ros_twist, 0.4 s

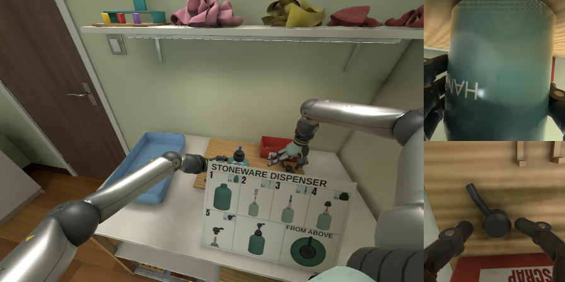R 505 -575 52, -1 -1 -100, 53 85 -1, 43, tips 0 -32 145, 23 103 129, 0 29 146, -23 102 129. L 549 -306 87, -5 -90 -43, 100 -5 -1, 87, tips 0 56 145, 23 -49 146, 0 -49 146, -23 -48 147. Base. Head -20 38. Camera 137 -33 624, 74 -27 -62, -34 -94 0

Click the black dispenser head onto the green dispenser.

right_twist: {linear: {x: 0.000, y: 0.000, z: -0.006}, angular: {x: 0.00, y: 0.00, z: 0.00}}
right_gripper: {position: 0.044}
right_thumb: {thumb_x: 0.000, thumb_y: 0.000, thumb_z: 0.000}
right_index: {index_x: 0.000, index_y: 0.000, index_z: 0.000}
right_middle: {middle_x: 0.000, middle_y: 0.000, middle_z: 0.000}
right_ring: {ring_x: 0.000, ring_y: 0.000, ring_z: 0.000}
left_twist: {linear: {x: 0.000, y: 0.000, z: 0.000}, angular: {x: 0.00, y: 0.00, z: 0.00}}
left_gripper: {position: 0.072}
left_thumb: {thumb_x: 0.000, thumb_y: 0.000, thumb_z: 0.000}
left_index: {index_x: 0.000, index_y: 0.000, index_z: 0.000}
left_middle: {middle_x: 0.000, middle_y: 0.000, middle_z: 0.000}
left_ring: {ring_x: 0.000, ring_y: 0.000, ring_z: 0.000}
cmd_vel: {linear: {x: 0.000, y: 0.000}, angular: {z: 0.000}}
head: {pan: 0.00, tilt: 0.00}
